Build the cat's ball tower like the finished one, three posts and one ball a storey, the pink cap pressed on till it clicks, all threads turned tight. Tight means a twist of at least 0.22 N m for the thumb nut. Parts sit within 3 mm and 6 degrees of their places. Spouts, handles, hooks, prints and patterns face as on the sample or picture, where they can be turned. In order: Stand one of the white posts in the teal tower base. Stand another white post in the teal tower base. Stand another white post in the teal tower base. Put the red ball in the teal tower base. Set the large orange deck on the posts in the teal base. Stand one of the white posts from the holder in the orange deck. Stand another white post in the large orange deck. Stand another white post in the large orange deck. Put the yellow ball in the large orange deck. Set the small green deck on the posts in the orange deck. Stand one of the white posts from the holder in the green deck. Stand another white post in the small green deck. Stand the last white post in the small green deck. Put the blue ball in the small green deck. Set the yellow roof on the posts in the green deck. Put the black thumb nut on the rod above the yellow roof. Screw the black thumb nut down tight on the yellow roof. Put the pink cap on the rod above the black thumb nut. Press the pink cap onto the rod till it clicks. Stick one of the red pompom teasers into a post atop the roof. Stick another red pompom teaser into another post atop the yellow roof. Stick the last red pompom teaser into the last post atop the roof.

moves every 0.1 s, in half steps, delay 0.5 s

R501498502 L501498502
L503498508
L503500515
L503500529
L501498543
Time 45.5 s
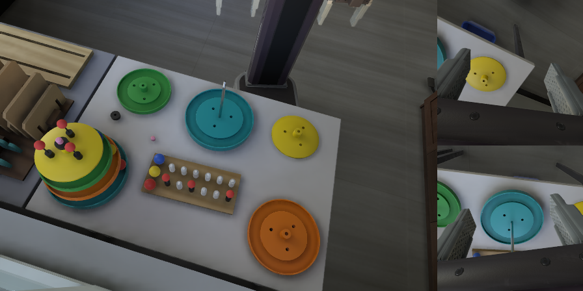C565 R518644428499600499600501503094e536526456 L595643424500600500600501503094e621528454

L499498544
L499498534
L502500520
hold
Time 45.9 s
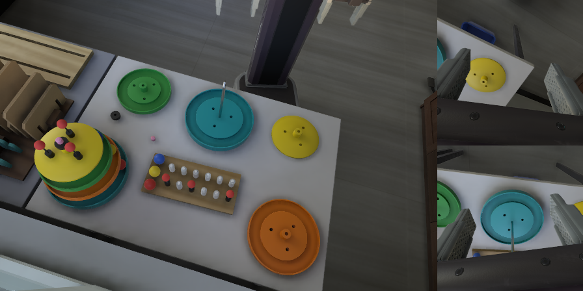C565 R518644428500600499600500503094e536526456 L596643426500600500600500503094e621528455

hold
hold
hold
hold
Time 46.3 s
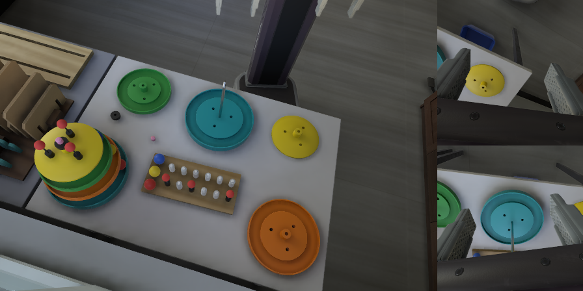C565 R518644428500600499600500503094e536526456 L595643434500600499600500503094e621526459

L502498503
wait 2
L503498501
B502497499
B507491496
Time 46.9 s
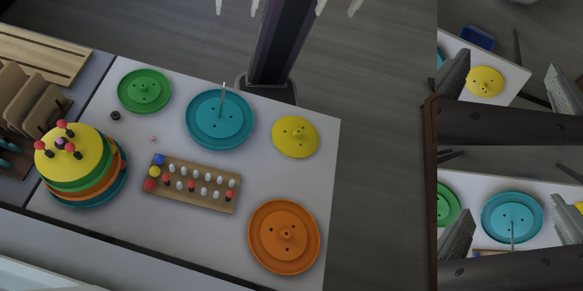C565 R518644428500600499600500503094e536526456 L595643434500600500600500503094e621526459

B514482492
B522472488
L494500495501500497500 B528463485
B533456482
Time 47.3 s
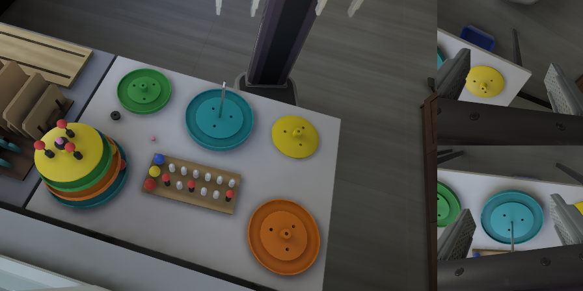C565 R518644428500600499600500503094e536526456 L595643434500600500600500503094e621526459

L495500496 B537451480
R500500500 B540448479
B541446478
B540446477
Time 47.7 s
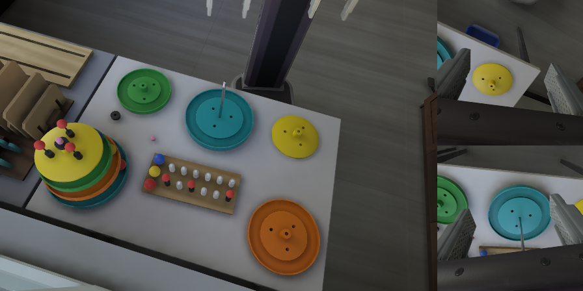C565 R508644424499600499600501500094e529526452 L586643428499600499600501501094e614526454

B539447478
B537451480
B533456482
B528463484
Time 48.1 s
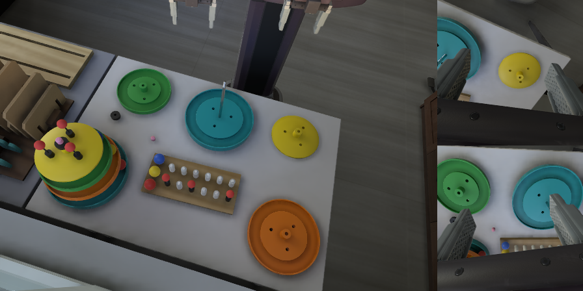C565 R483644413499600499600500494094e507526441 L561643412500600500600500495094e592526437

B522471488
B516480492
B508490496
hold
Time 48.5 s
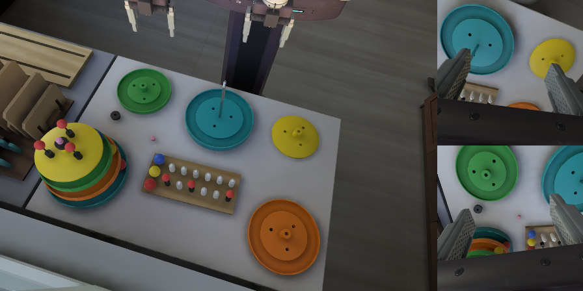C565 R456645403500600499599500488094e482526430 L534643398501600500599499489094e567526421

hold
hold
hold
hold
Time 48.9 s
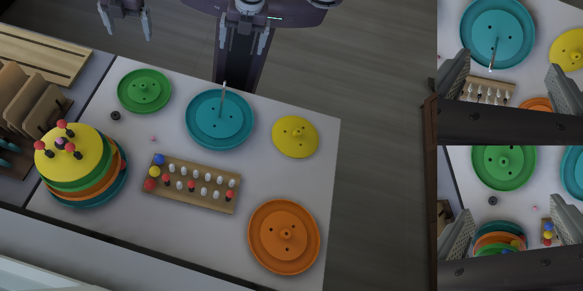C565 R443645399500600499599500485094e467525424 L520643391501600500599499486094e552526412

L497500499
hold
hold
hold
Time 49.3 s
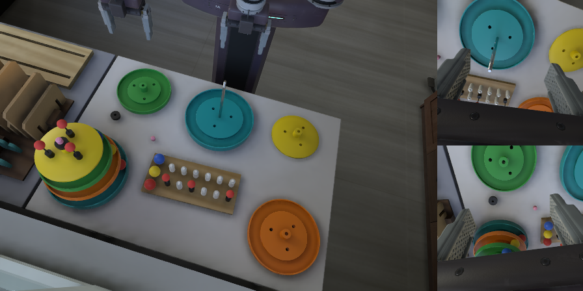C565 R444644400499600499599501485094e466525424 L521643392500600499599500486094e551526412

R503502501 L503502501
R501514502e500514500 L501514502e500514500
R500528500e501530502 L500528500e501530502
R503540501e501542502 L503542501e500542500
